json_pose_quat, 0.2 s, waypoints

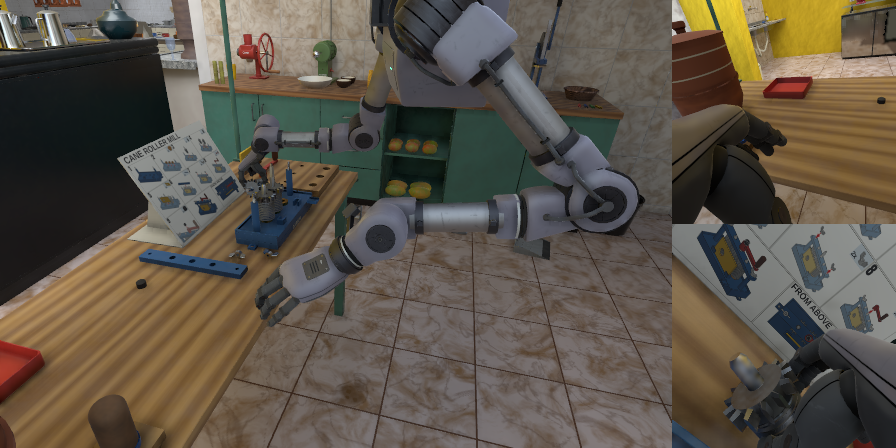R 469 -449 73, -24 -13 -96, 95 -23 -20, 47, tips 15 17 124, 23 79 125, 5 79 125, -12 42 56, -28 40 51. L 259 280 175, 25 -35 -90, -91 -39 -10, 96, tips 15 12 123, 26 -105 124, 5 -106 125, -16 -106 122, -40 -102 103. Base. Camera 175 870 645, 1 -88 -48, -100 -2 1
{"right": {"position": [0.469, -0.449, 0.073], "rotation": [0.025, -0.772, -0.621, 0.133], "gripper": 0.047, "thumb": [0.015, 0.017, 0.124], "index": [0.023, 0.079, 0.125], "middle": [0.005, 0.079, 0.125], "ring": [-0.012, 0.042, 0.056], "little": [-0.028, 0.040, 0.051]}, "left": {"position": [0.259, 0.280, 0.175], "rotation": [0.078, 0.807, -0.546, 0.209], "gripper": 0.096, "thumb": [0.015, 0.012, 0.123], "index": [0.026, -0.105, 0.124], "middle": [0.005, -0.106, 0.125], "ring": [-0.016, -0.106, 0.122], "little": [-0.040, -0.102, 0.103]}, "base": [0.000, 0.000, 0.000]}

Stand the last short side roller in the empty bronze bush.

{"right": {"position": [0.472, -0.450, 0.086], "rotation": [0.066, -0.787, -0.609, 0.068], "gripper": 0.033, "thumb": [0.018, 0.051, 0.114], "index": [0.022, 0.060, 0.121], "middle": [0.005, 0.061, 0.120], "ring": [-0.011, 0.041, 0.056], "little": [-0.027, 0.040, 0.051]}, "left": {"position": [0.259, 0.279, 0.175]}}
